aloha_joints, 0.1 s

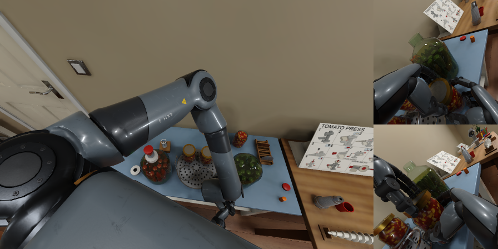R joints 15 21 -110 57 -59 -91 -129, 332 -70 58, 81 54 -22, 56 -83 0, 71, tips 17 3 124, 28 90 125, 6 91 124, -14 43 56. L joints 92 2 -125 101 -150 59 -46, 338 -62 126, 0 0 -100, -94 34 0, 65, tips 19 -7 124, 27 -89 125, 6 -87 125, -14 -43 56. Torso joints 847. Base. Head 25 53. Camera 117 31 833, 55 25 -80, 42 -91 0
[1.607, 0.040, -2.187, 1.765, -2.617, 1.034, -0.801, 0.67, 0.019, -0.007, 0.124, 0.027, -0.089, 0.125, 0.006, -0.087, 0.125, -0.014, -0.043, 0.056, 0.257, 0.368, -1.927, 0.996, -1.022, -1.585, -2.247, 0.74, 0.017, 0.003, 0.124, 0.028, 0.090, 0.125, 0.006, 0.091, 0.124, -0.014, 0.043, 0.056, 0.847, 0.000, 0.000, 0.000, 0.435, 0.926]

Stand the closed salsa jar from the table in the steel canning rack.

[1.609, 0.041, -2.191, 1.768, -2.629, 1.026, -0.803, 0.52, 0.013, -0.045, 0.116, 0.026, -0.070, 0.124, 0.006, -0.069, 0.121, -0.013, -0.043, 0.056, 0.265, 0.379, -1.937, 1.001, -1.032, -1.575, -2.240, 0.59, 0.019, 0.036, 0.120, 0.027, 0.076, 0.125, 0.005, 0.077, 0.123, -0.013, 0.043, 0.056, 0.847, 0.000, 0.000, 0.000, 0.435, 0.926]
